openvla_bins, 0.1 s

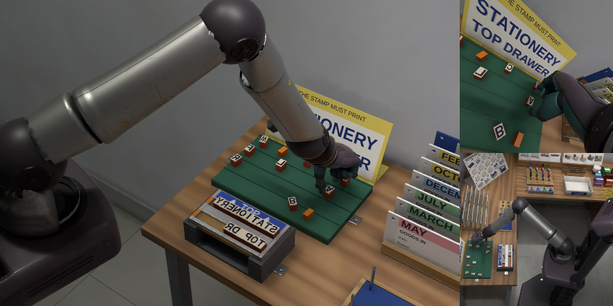R 215 63 1483, 2 74 67, 68 -50 54, 18, tips 15 23 124, 15 70 125, 7 43 74, -10 40 66, -21 39 60. Base. Camera 1087, -3 -74 -67

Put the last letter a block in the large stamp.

128 129 129 128 128 128 49 128 128 128 128 128 128 128 128 128 128 128 128 128 128 128 128 128 128
